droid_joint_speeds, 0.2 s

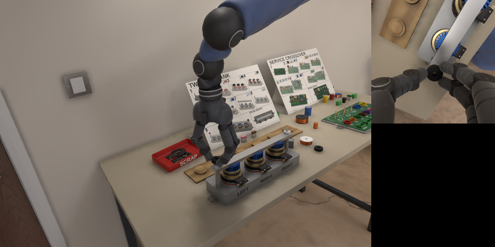R joints 124 3 -116 95 -64 32 -14, 719 155 1003, -1 0 -100, -96 -27 1, 19, tips 0 -21 176, 15 20 178, -15 20 178. Torso joints 581. Base. Camera 296 594 1382, 71 -58 -40, -66 -74 -11

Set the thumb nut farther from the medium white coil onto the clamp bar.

[-0.08, 0.05, 0.11, 0.00, -0.12, -0.07, 1.67, 0.97, 0.000, 0.000, 0.000, 0.000, 0.000, 0.000, 0.000, 0.000, 0.000, -0.001, 0.000, 0.000, 0.00]
